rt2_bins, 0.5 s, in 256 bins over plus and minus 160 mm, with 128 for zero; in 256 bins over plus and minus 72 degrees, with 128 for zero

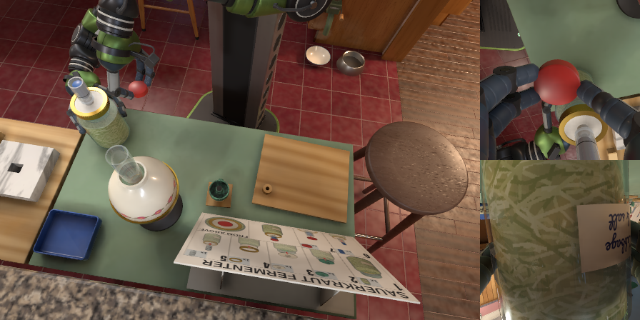R 440 -176 841, 49 80 -34, -85 52 1, 100, tips 0 -58 145, 12 59 147, -12 59 147. L 390 -41 1015, 0 0 -100, 100 -3 0, 30, tips 0 23 144, 12 -26 146, -12 -24 146. Base. Camera 661 332 1534, -39 -14 -91, -46 89 6

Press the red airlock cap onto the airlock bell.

0 128 128 128 128 128 128 82 128 128 128 128 128 128 128 128 128 160 46 138 128 128 117 223 128 128 128 128 128 128 128 128 128 128 128 128
